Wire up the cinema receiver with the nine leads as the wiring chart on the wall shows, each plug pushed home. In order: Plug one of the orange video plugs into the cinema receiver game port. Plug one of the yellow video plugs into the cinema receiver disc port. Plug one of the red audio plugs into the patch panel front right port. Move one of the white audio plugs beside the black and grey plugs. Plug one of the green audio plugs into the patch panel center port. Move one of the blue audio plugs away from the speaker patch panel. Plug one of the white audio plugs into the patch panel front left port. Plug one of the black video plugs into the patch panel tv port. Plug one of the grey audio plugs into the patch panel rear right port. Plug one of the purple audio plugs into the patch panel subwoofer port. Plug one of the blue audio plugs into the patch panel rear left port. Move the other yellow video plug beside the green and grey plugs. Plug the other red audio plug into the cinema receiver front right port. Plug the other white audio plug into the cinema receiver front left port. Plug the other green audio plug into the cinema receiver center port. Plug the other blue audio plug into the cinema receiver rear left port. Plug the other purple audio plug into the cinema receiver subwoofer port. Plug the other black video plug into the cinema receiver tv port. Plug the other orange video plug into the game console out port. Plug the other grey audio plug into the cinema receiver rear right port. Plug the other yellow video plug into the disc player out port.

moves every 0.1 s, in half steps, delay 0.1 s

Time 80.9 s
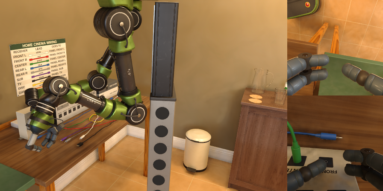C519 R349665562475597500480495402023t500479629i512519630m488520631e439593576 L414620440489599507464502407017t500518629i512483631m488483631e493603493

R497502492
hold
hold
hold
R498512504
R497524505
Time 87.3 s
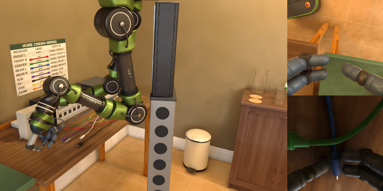C519 R362680562505599487599493484016t500484629i512517631m488516630e458602586 L414620440489599507464502407017t500518629i512483631m488483631e493603493

R504508500t500504501i500495500m500495500
Rt500504501i500495500m500495500
Rt500499501i500499500m500499500
Rt500506497i500495497m500495497
R506506501t500513491i500489493m500489493
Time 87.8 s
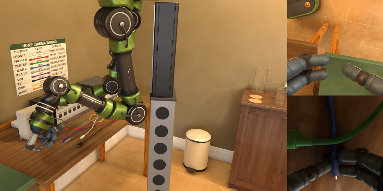C519 R362680562505599487599493484008t500487629i512513631m488512631e457601586 L414620440489599506464502407017t500518629i512483631m488483631e493603493

R506496501t500518487i500485491m500486491
R504480500500502500500t500516488i500486492
R505458498502504505500t500515490i500485492m500485492
R505442489505510512500t500511494i500487493m500488493
R516452463510516521500t500509496i500489494m500490494
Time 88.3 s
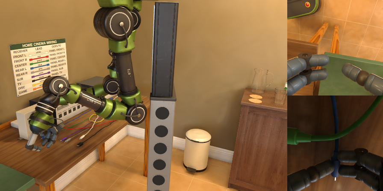C519 R362677562504599487598494483003t500490626i512512630m488511630e459602587 L414620440489599506464502407017t500518629i512483631m488483631e493603493

R520468432514522527500m500490494
R516478410508528520500
R503480399498532504500
R491496411488532488500
R486516428485528477500
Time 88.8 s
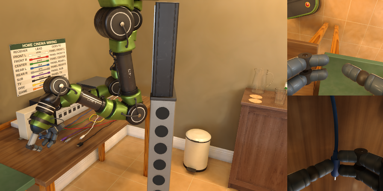C519 R364671548492599492594505467004t500490627i512511630m488511630e463603584 L414620440489599506464502407017t500518629i512483631m488483631e493603493

R489536454487520480500
R495544475491512487500t500512493i500488492m500488492
R500538491t500513491i500486491m500487491
R502528496t500511493i500488492m500488492
R502516501t500509495i500489494m500489493
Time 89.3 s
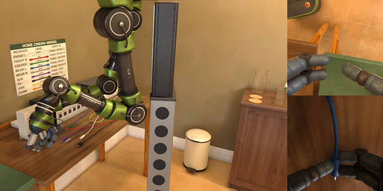C519 R362678540501599486590493456004t500490627i512511630m488511630e453599578 L414620440489599507464502407017t500518629i512483631m488483631e493603493

hold
hold
R502500501
hold
hold
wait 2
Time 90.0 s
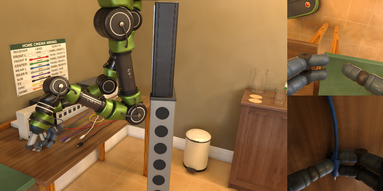C519 R362680540501599486590493456004t500490627i512511630m488510630e452599577 L414620440489599507464502407017t500518629i512483631m488483631e493603493

hold
R503498504
hold
hold
R502498501
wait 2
Rt500504498i500494497m500494497
Rt500501500i500499500m500499500
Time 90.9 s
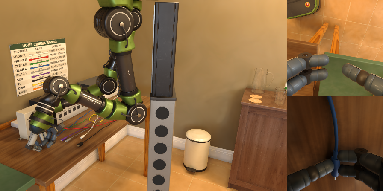C519 R362680540501599486590493456004t500490627i512511630m488511630e452599577 L414620440489599507464502407017t500518629i512483631m488483631e493603493

Rt500499500i500501500m500501500
Rt500498500i500503500m500503500
Rt500497499i500504499m500504499
Rt500494500i500505500m500507500
Rt500495501i500504500
